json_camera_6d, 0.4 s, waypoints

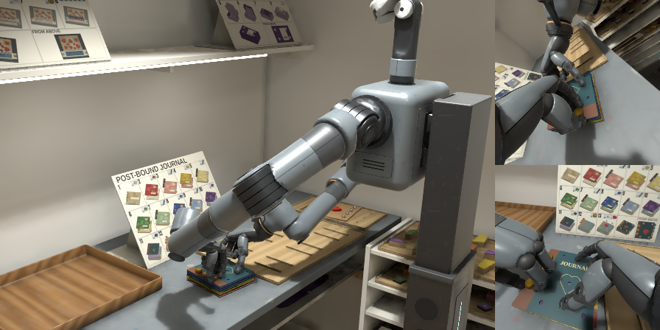R -58 290 1763, -39 91 -13, -66 -18 73, 55, tips 20 -2 123, 28 95 125, 6 44 74, -13 41 65. L -91 309 1681, -1 95 31, -47 27 -84, 14, tips 17 -32 123, 25 -63 124, 6 -62 124, -13 -40 66. Base. Camera 806, 3 -96 -27
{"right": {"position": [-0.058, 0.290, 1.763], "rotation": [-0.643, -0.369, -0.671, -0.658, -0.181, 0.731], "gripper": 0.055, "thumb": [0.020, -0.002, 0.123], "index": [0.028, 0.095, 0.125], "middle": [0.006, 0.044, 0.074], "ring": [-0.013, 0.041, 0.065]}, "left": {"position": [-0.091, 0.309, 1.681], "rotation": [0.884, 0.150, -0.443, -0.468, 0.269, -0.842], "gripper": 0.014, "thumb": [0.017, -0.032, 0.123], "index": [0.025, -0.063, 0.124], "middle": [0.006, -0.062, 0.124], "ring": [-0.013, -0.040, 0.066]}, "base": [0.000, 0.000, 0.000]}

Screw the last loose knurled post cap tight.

{"right": {"position": [-0.058, 0.297, 1.767], "rotation": [-0.649, -0.359, -0.671, -0.656, -0.182, 0.732], "gripper": 0.052, "thumb": [0.016, -0.001, 0.124], "index": [0.027, 0.093, 0.125], "middle": [0.006, 0.044, 0.074], "ring": [-0.013, 0.041, 0.066]}, "left": {"position": [-0.093, 0.315, 1.682], "rotation": [0.110, 0.257, -0.960, -0.994, 0.049, -0.101], "gripper": 0.000, "thumb": [0.020, -0.061, 0.111], "index": [0.024, -0.050, 0.120], "middle": [0.006, -0.051, 0.119], "ring": [-0.013, -0.040, 0.061]}, "base": [0.000, 0.000, 0.000]}
